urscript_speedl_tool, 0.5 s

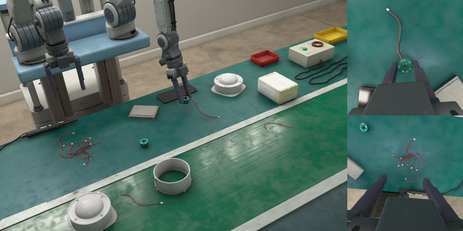R -393 596 1068, 0 100 0, -88 0 -48, 80. L -18 782 1269, 20 96 -20, -71 0 -71, 33. Camera 833, -5 56 83, 100 8 0

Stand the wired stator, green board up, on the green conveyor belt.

speedl(in_tool([0.000, 0.000, 0.000, 0.00, 0.00, 0.00]), a=5) # right
rq_move(0) # right
speedl(in_tool([0.187, 0.083, -0.035, -0.05, 0.00, 0.18]), a=5) # left
rq_move(181) # left
